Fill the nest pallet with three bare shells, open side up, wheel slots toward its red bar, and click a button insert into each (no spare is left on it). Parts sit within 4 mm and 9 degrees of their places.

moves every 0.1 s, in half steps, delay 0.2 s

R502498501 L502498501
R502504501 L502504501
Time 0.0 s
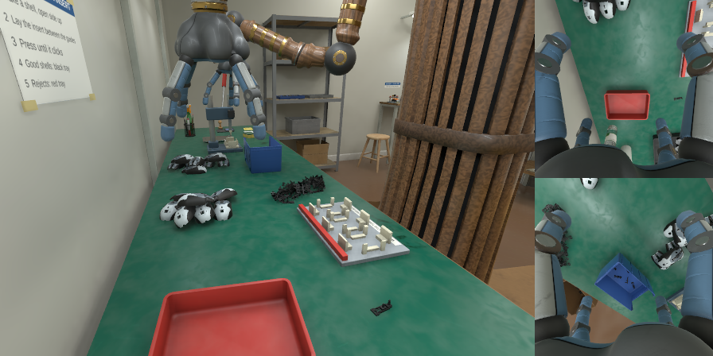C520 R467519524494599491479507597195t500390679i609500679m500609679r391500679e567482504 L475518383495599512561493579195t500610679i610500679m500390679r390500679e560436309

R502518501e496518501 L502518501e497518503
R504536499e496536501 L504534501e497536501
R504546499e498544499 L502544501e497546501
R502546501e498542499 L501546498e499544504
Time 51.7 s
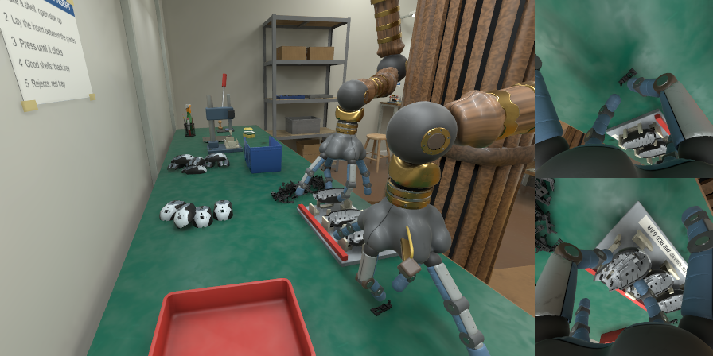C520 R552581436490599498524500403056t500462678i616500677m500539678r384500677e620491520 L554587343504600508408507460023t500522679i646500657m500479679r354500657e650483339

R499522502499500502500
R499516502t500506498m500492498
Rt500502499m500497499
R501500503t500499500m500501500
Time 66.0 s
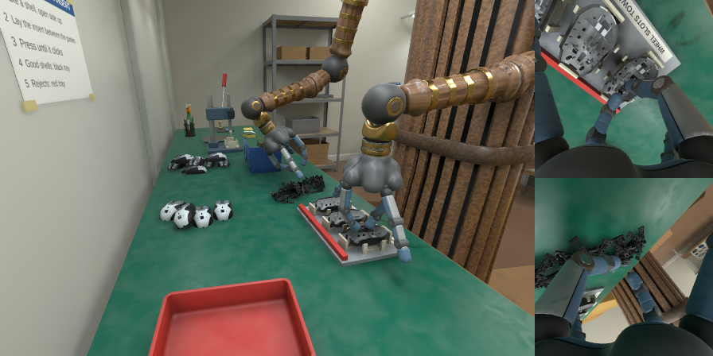C520 R530579498563578504578437501023t500479679i646500657m500521679r354500658e572489545 L558582390499600505597500524015t500518679i640500663m500483679r360500663e659487404

R503528499497494497500e460488508
R502516501e479492506
hold
hold
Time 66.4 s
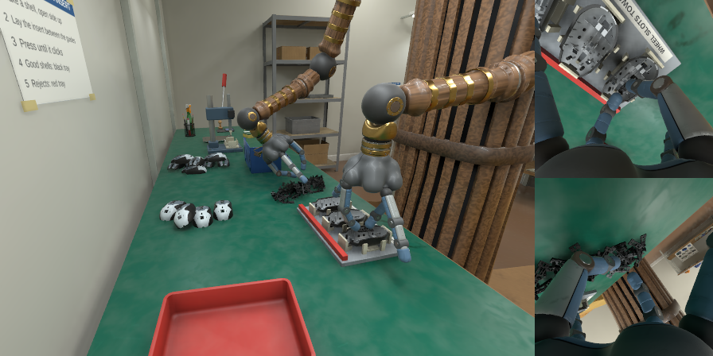C520 R530585499567574508573433509023t500479679i646500657m500521679r354500658e560486546 L558582390499600505597500524015t500518679i640500663m500483679r360500663e659487404

hold
hold
R501498496 L501500498
L501500496
L501500496
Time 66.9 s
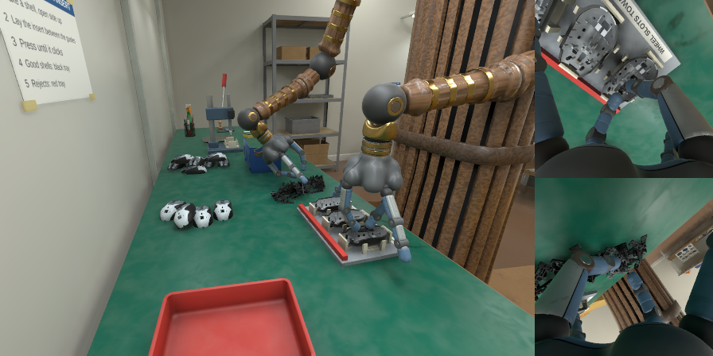C520 R530585499566574508574433509023t500479679i646500657m500521679r354500658e560486547 L558582390499600505597500524015t500518679i640500663m500483679r360500663e659487404

hold
hold
L503510499
L505522497501500503500
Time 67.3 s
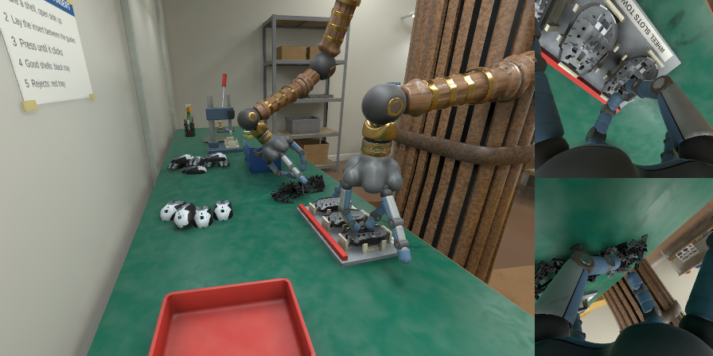C520 R530585498566574508574433509023t500479679i646500657m500521679r354500658e560486546 L558582390499600505597500524015t500518679i640500663m500483679r360500663e659487404

L505524497
L505520497
L503516497500502500500
L503514499
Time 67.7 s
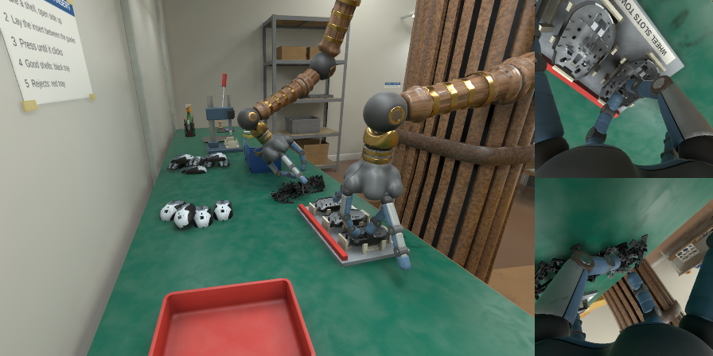C520 R530585498566574508574433509023t500479679i646500657m500521679r354500658e560486546 L559587390498600506597501524015t500518679i640500663m500483679r360500663e659487404

L503510499
L503508499
L503506499
L503506499
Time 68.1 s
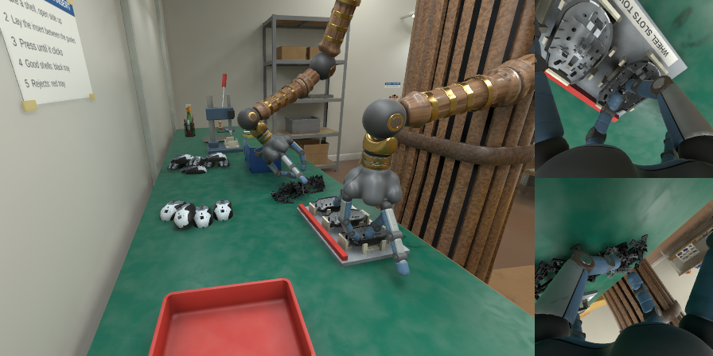C520 R530585498566574508574433509023t500479679i646500657m500521679r354500658e560486546 L559590390498600506597501523015t500518679i640500663m500483679r360500663e658488404

hold
Lm500501500
Lt500499500
Lt500501500m500499500
Lt500502500
Lt500503500m500498499
Lt500504501m500497500
Lt500504501
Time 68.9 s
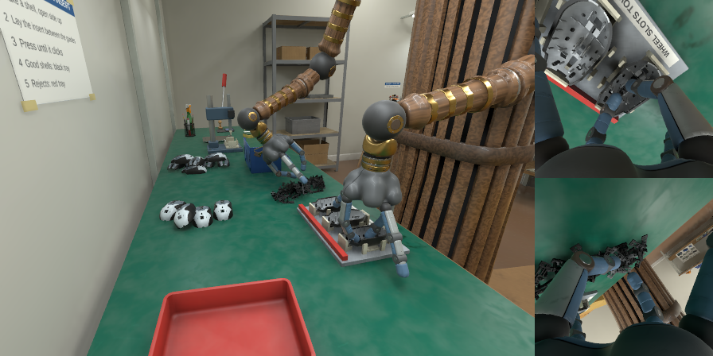C520 R530585498566574508574433509023t500479679i646500657m500521679r354500658e560486546 L559590390498600506597501523016t500518678i640500663m500482679r360500663e657488404

Lt500504501m500498500
Lt500504501
Lt500504501
hold
Lt500504502
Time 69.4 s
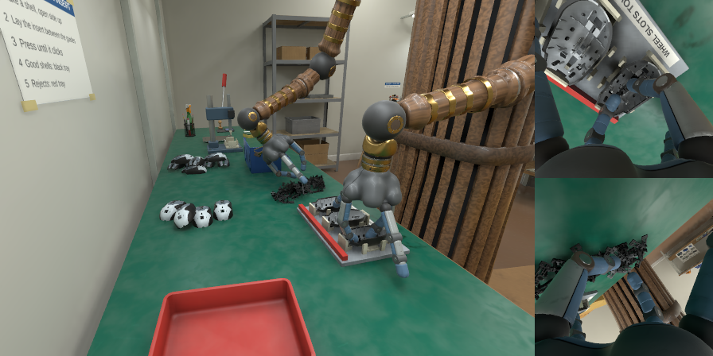C520 R530585498566574508574433509023t500479679i646500657m500521679r354500658e560486546 L559590390498600506597501523022t500521678i640500663m500479679r360500663e657488404

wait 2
L502490501
L503476499
L501464496t500499500i502500498r498500498
L501458492499500502500t500501499i504500497m500496500r496500497
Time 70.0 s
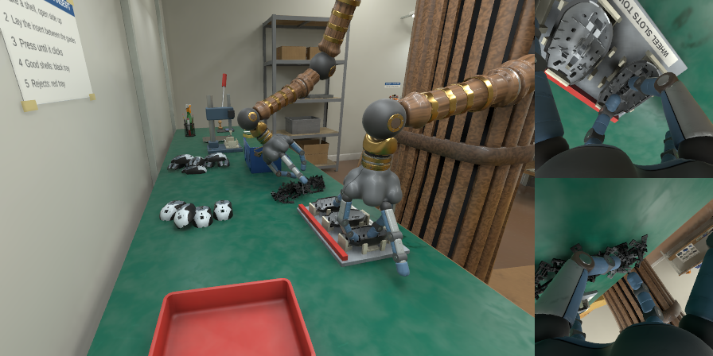C520 R530585498566574508574433509023t500479679i646500657m500521679r354500658e560486546 L559589390498600506597501523026t500524680i640500663m500479679r360500663e658488404

L495454471497500503500t500506499i505500496m500491500r495500496
L492454447492498504500t500512499i504500497m500486500r496500497
L488456429489498507500t500516500m500483501
L486456415489500509500t500515500i501500499m500483500r499500499
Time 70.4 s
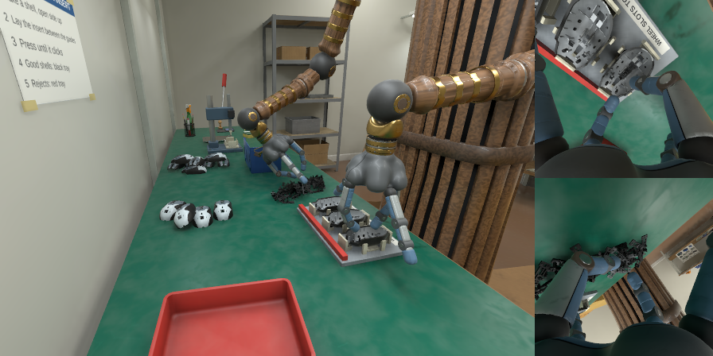C520 R530585499566574508574433509023t500479679i646500657m500521679r354500658e560486546 L558579385496600504597503523035t500528679i644500659m500473678r355500659e660487404

L485456413489500509500t500510500m500488500r499500499
L485456413489500509500
L485456413487500508500
L485456413486500510500
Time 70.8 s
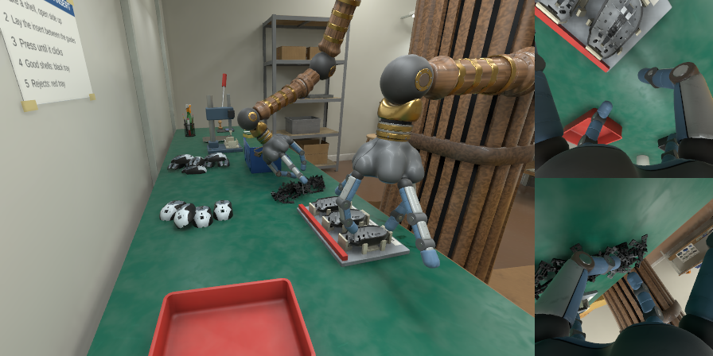C520 R530585498566574508574433509023t500479679i646500657m500521679r354500658e560486546 L554570367490599496597511523069t500545679i645500658m500456678r355500658e660487403

L485456413486498510500
R503498499 L487456413489498509500
L486458415489500509500
L485456413487500508500
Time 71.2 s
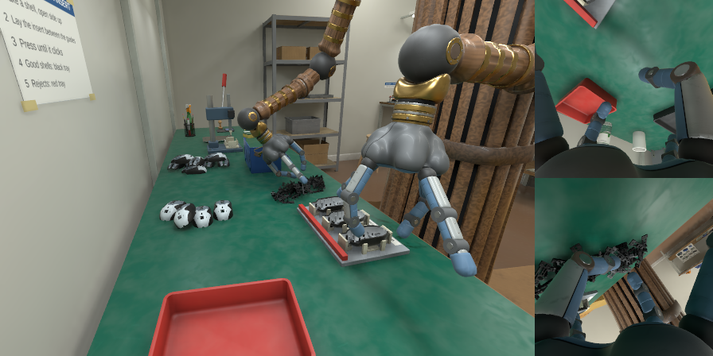C520 R530585498566574508574433509023t500479679i646500657m500521679r354500658e560486546 L550560347483598487595520522072t500546679i646500658m500454679r354500658e657489400

L485456413487498508500
L485456413486498510500
L486458415486500510500
L487458418489500509500
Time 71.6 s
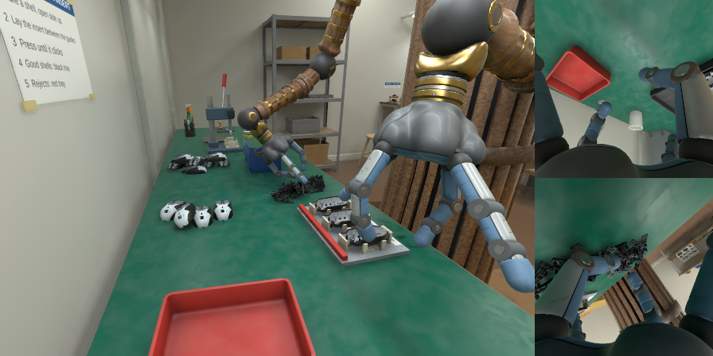C520 R530585498566574508574433509023t500479679i646500657m500521679r354500658e560486546 L546550328477595478594528520072t500546679i646500658m500454679r354500658e652491397

L489462427489498507500
L490468440489498507500
L494478456492500506500
L497484470494500504500
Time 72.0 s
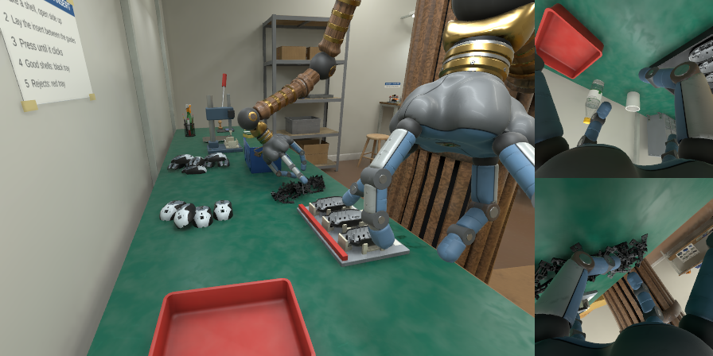C520 R530585498566574508574433509023t500479679i646500657m500521679r354500658e560486546 L542541311471591471592535518072t500546679i646500658m500454679r354500658e645494394

L499490485
L501496496
hold
hold
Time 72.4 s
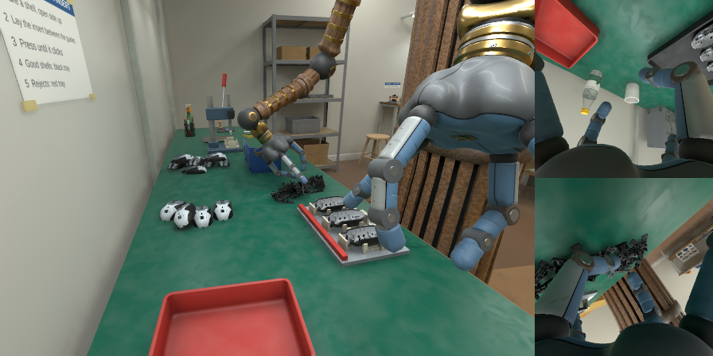C520 R530585498566574508574433509023t500479679i646500657m500521679r354500658e560486547 L541538305469589468591538517072t500546679i646500658m500454679r354500658e642495392

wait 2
R511510499
R520520498
R522520499502498501500
R518516502
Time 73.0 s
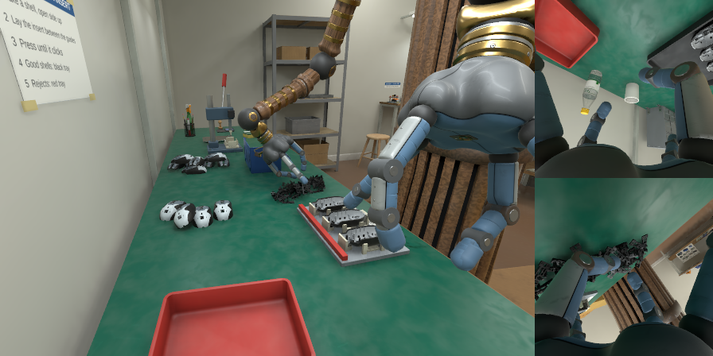C520 R531585498566574508574433509023t500479679i646500657m500521679r354500658e560486546 L541538305469589467591538517072t500546679i646500658m500454679r354500658e642495393

R515514501500500500500
R513512500
R508506501
hold
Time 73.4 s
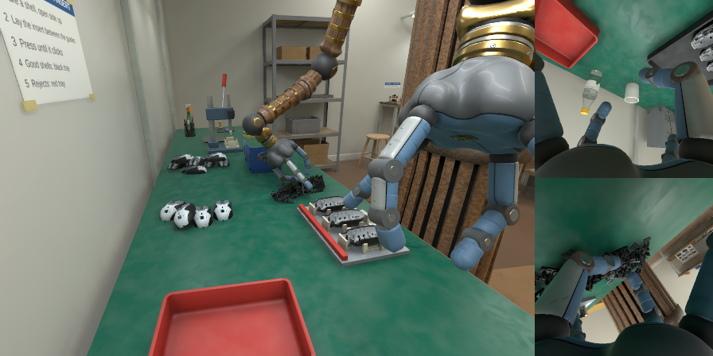C520 R535590498566574509574433509023t500479679i646500657m500521679r354500658e562487546 L541538305469589467591538517072t500546679i646500658m500454679r354500658e642495393

hold
Rt500502500m500497500
Rt500505500m500495500
Rm500494500
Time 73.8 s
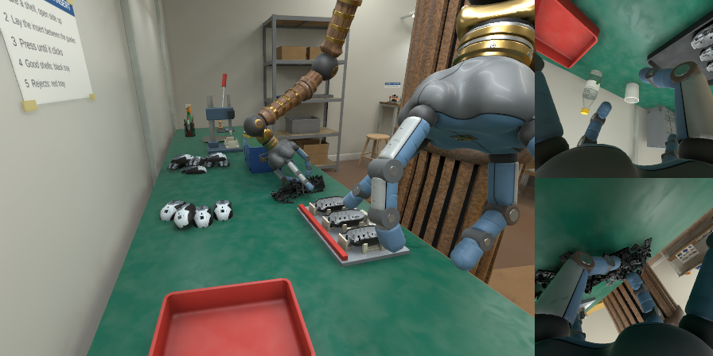C520 R536591498566574509574433509023t500479679i646500657m500521679r354500658e562487546 L541538305469589467591538517072t500546679i646500658m500454679r354500658e642495393

Rt500504500
Rt500501499i498500502m500497498r502500502
Ri497500503r504500503
Ri496500504r505500504
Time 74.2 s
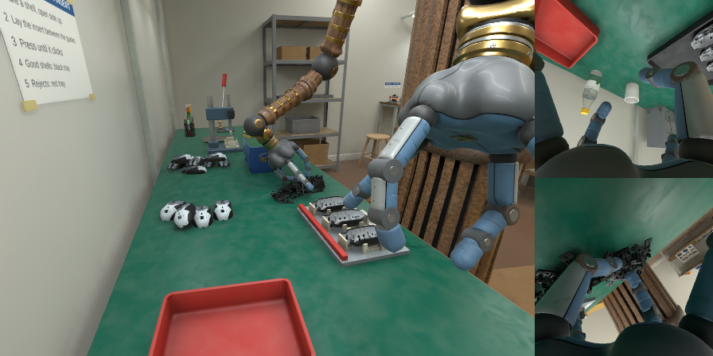C520 R536591498566574509574433509015t500483679i646500657m500518680r354500658e562487546 L541538305469589467591538517072t500546679i646500658m500454679r354500658e642495393

Ri496500504m500498499r504500503
Ri496500503r502500502
Ri499500500r502500502
hold
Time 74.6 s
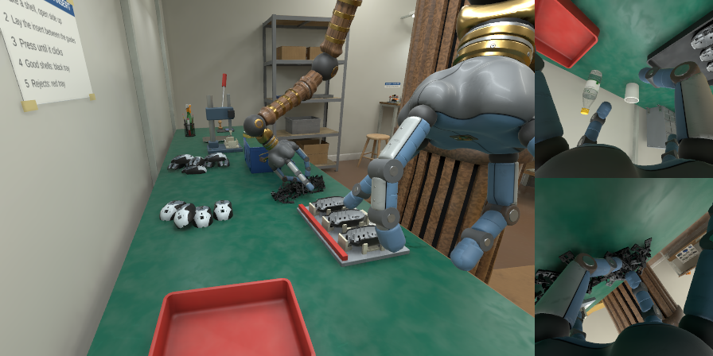C520 R536591498566574509574433509015t500482679i642500661m500517679r359500661e562487546 L541538305469589467591538517072t500546679i646500658m500454679r354500658e642495393

Ri499500500
hold
hold
hold
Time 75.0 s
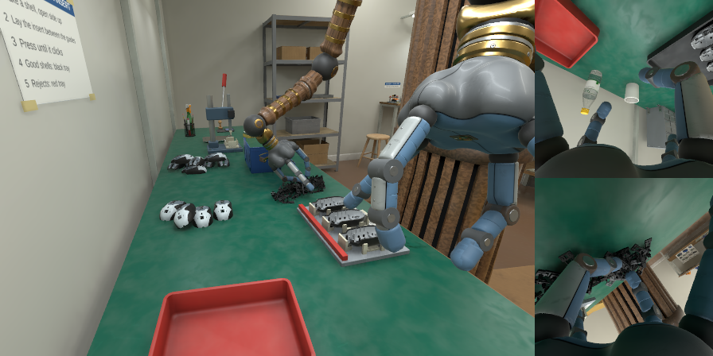C520 R536591498566574509574433509016t500482679i640500662m500518679r361500663e562487546 L541538305469589467591538517072t500546679i646500658m500454679r354500658e642495393

hold
hold
hold
hold
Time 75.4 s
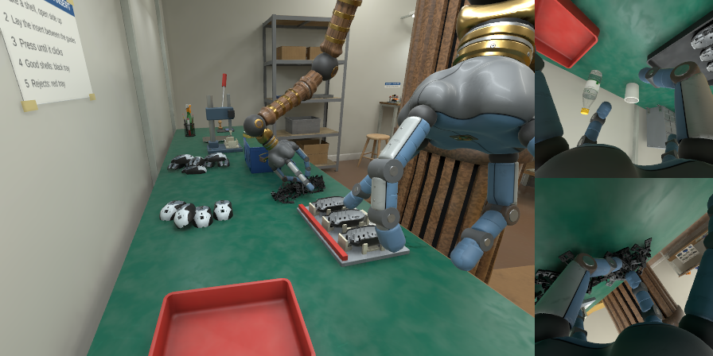C520 R536591498566574509574433509016t500482679i638500663m500518679r361500663e562487546 L541538305469589467591538517072t500546679i646500658m500454679r354500658e642495393

R500498500
hold
R500496500
R500494500
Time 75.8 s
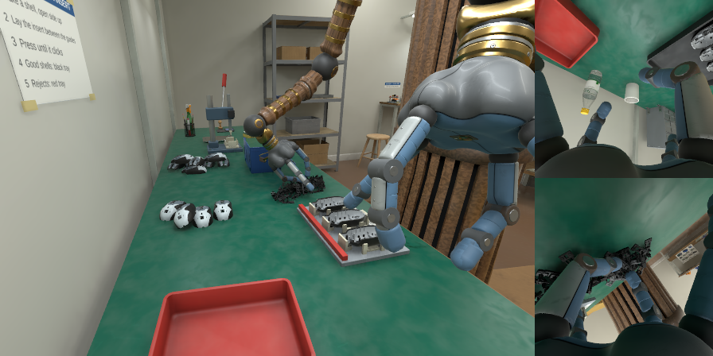C520 R536590498566574509574433509016t500482679i638500663m500518679r361500663e562487546 L541538305469589467591538517072t500546679i646500658m500454679r354500658e642495393

R502490501
R504482499
R504472499
R503466499
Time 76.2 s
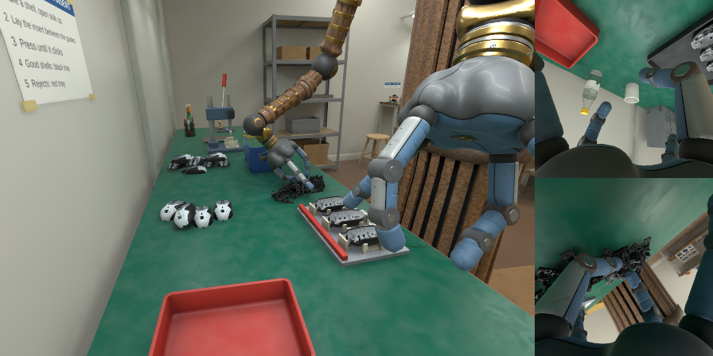C520 R535589498566574509574433509016t500482679i638500663m500517679r361500663e562486546 L541538305469589467591538517072t500546679i646500658m500454679r354500658e642495393

R502466501
R502474501
R502486501
hold
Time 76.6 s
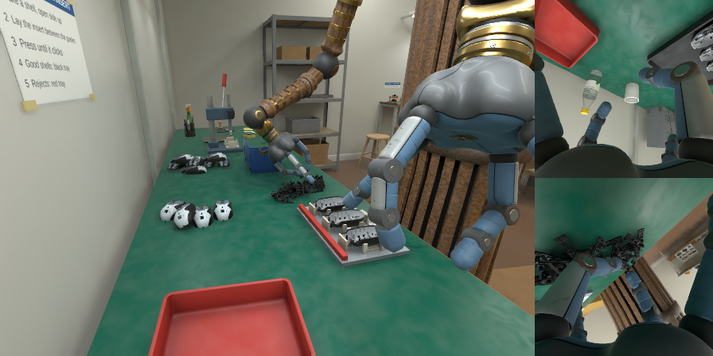C520 R536583498566575509574433509016t500482679i638500663m500517679r361500663e564485549 L541538305469589467591538517072t500546679i646500658m500454679r354500658e642495393

hold
hold
Re490496505
Re475486517
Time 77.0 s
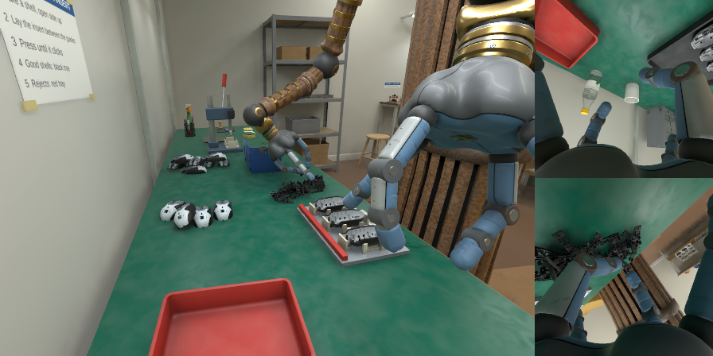C520 R536581498566574509574433509016t500482679i638500663m500517679r361500663e564485550 L541538305469589467591538517072t500546679i646500658m500454679r354500658e642495393

Re465480522
Re463478523
Re461476523
Re460474520
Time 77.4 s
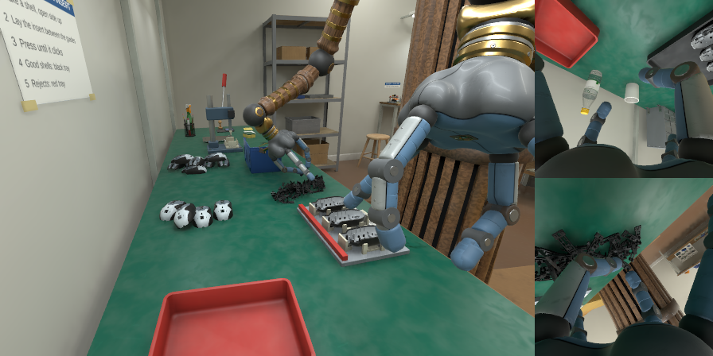C520 R536581498566574509574433509016t500482679i638500663m500517679r361500663e559482553 L541538305469589467591538517072t500546679i646500658m500454679r354500658e642495392

R501496498499504502500e470478520
R504496495498508506500e498488518
R505494491498512512500
R506492487499518516500
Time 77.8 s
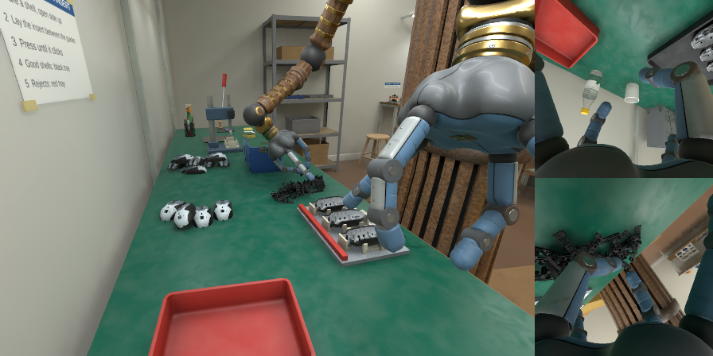C520 R535581498566575508575434508016t500482679i638500663m500517679r361500663e551477558 L541538305469589467591538517072t500546679i646500658m500454679r354500658e642495393

R510490482496522520500
R509490480494526523500
R509490478496528524500
R509490478496528524500
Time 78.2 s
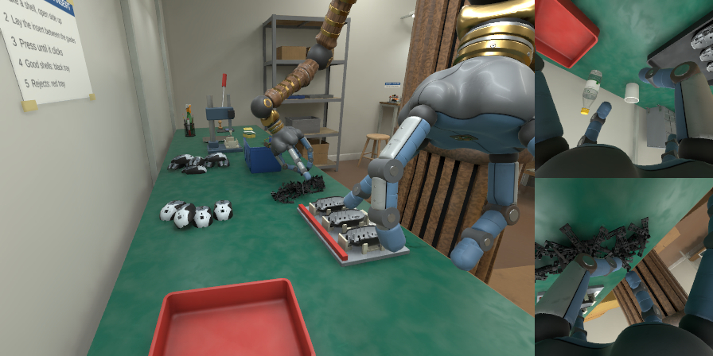C520 R536579494555583497583445498016t500482679i638500663m500517679r361500663e560476564 L541538305469589467591538517072t500546679i646500658m500454679r354500658e642495393

R509490478496526524500
R509490478496526526500
R509490478496526526500
R511490478496528524500 L503500499
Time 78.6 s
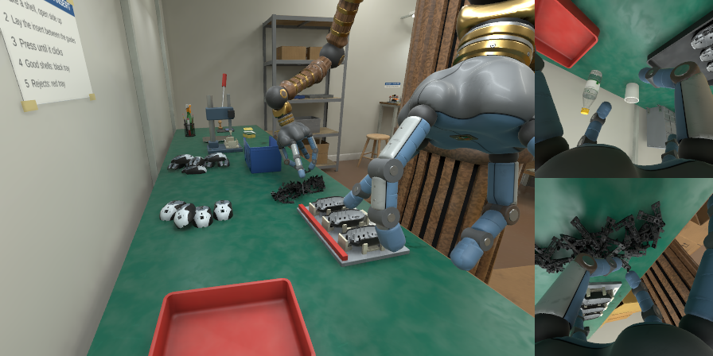C520 R537578489537592486590461481016t500482679i638500663m500517679r361500663e574474570 L541538305469589467591538517072t500546679i646500658m500454679r354500658e642495392

R510490476496528524500
R510490476496526526500
R512490477496526526500
R512492477496528524500
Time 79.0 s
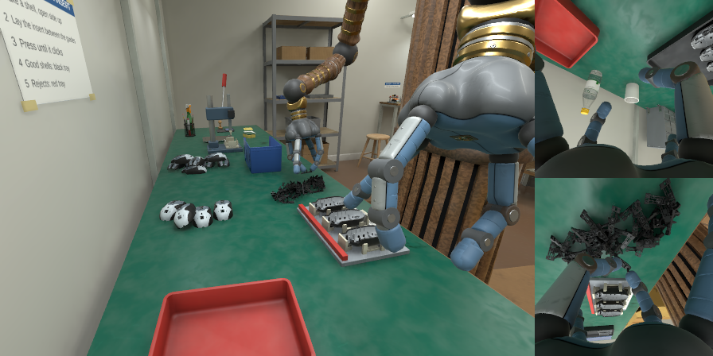C520 R538576484515596478590478462016t500482679i638500663m500517679r361500663e589472573 L541538305469589467591538517072t500546679i646500658m500454679r354500658e642495392

R511492474497528522500
R511492474497530522500
R509492472496532520500
R511492468495532515500
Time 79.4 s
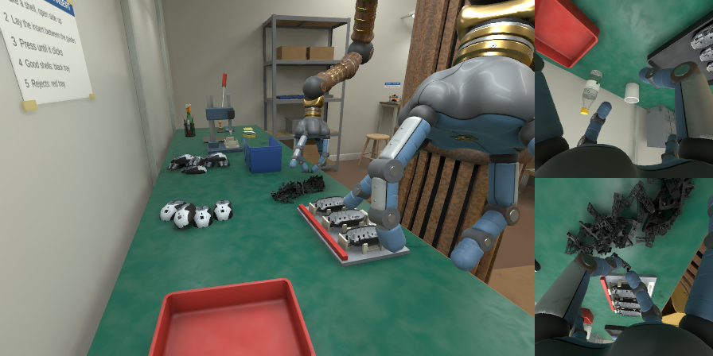C520 R539574478492596475582492444016t500482679i638500663m500517679r361500663e606471571 L541538305469589467591538517072t500546679i646500658m500454679r354500658e642495392

R511492466494534511500e553504467
R509494465491534508500e547506465
R509498465491534503500e551510456
R509498465490534499500
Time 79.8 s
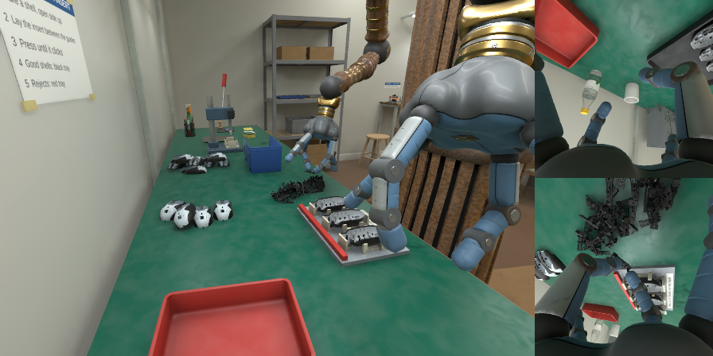C520 R541572471476594475566497425016t500482679i638500663m500517679r361500663e621471564 L541538305469589467591538517072t500546679i646500658m500454679r354500658e642495392

R509498465491534495500
R509498467490534492500
R507498466487532489500
R507500466487530487500
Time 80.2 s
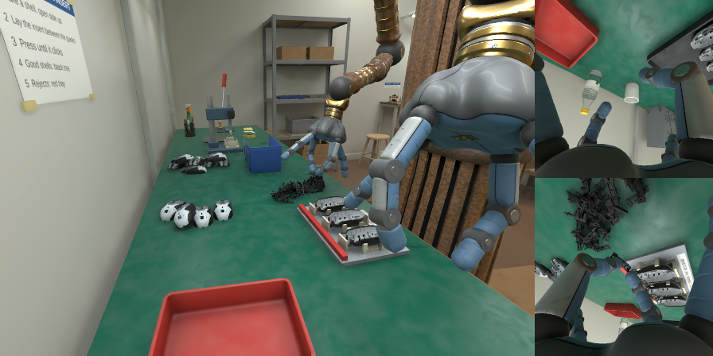C520 R542572463470592476543490410016t500482679i638500663m500517679r361500663e631474553 L541538305469589467591538517072t500546679i646500658m500454679r354500658e642495392

R509500467486530485500
R507498466486532485500
R507498466485532487500
R506500468487530487500
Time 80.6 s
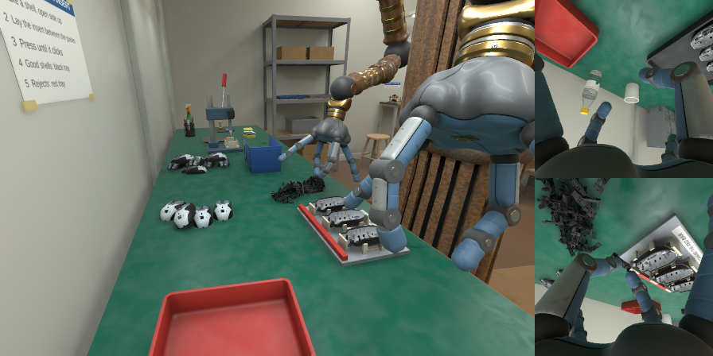C520 R544572456473593473519477404016t500482679i638500663m500517679r361500663e635476543 L541538305469589467591538517072t500546679i646500658m500454679r354500658e642495392

R508500469488530485500
R509500467488530485500
R507500466489532488500
R507502466490532486500
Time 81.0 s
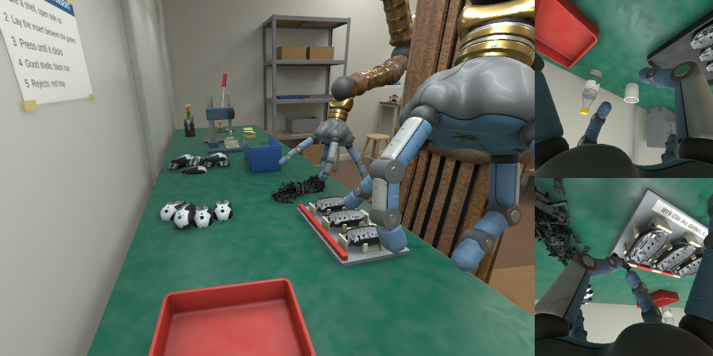C520 R545572448476592470492468406016t500482679i638500663m500517679r361500663e639478534 L541538305469589467591538517072t500546679i646500658m500454679r354500658e642495392

R508502465492532487500
R508502465496534488500
R507502466498534487500
R507502466498534487500e499508458
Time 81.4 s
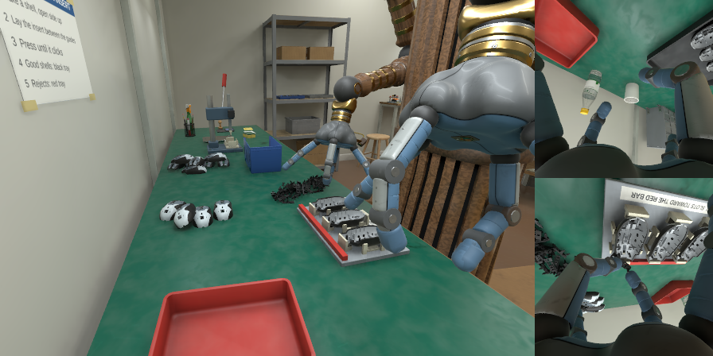C520 R547572440477593470466464413016t500482679i638500663m500517679r361500663e642480524 L541538305469589467591538517072t500546679i646500658m500454679r354500658e642495392

R507502473499528489500e487512481
R504502487499514496500e488508498
R501500498
R499500502500500500500
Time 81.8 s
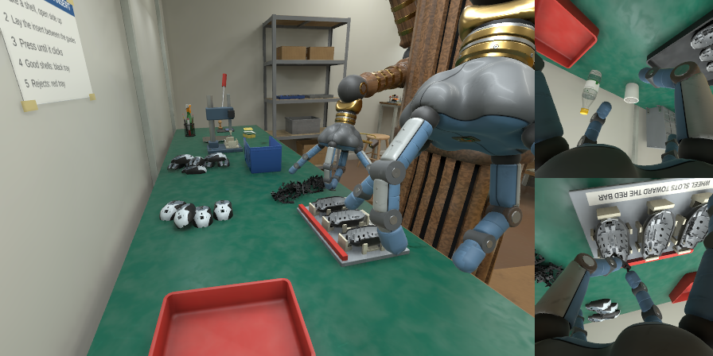C520 R548573434479594474444467424016t500482679i638500663m500517679r361500663e642482516 L541539305469589468591538517072t500546679i646500658m500454679r354500658e642495392

hold
hold
hold
hold
hold
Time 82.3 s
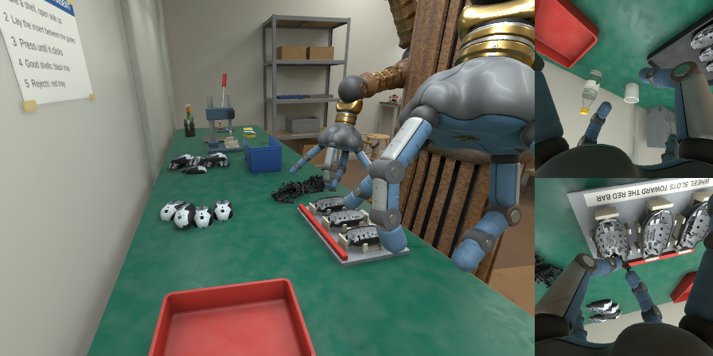C520 R548573434479594475443467425016t500482679i638500663m500517679r361500663e641482516 L541539305469589468591538517072t500546679i646500658m500454679r354500658e642495392

R501500504
hold
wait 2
Re493502508
Re485506518
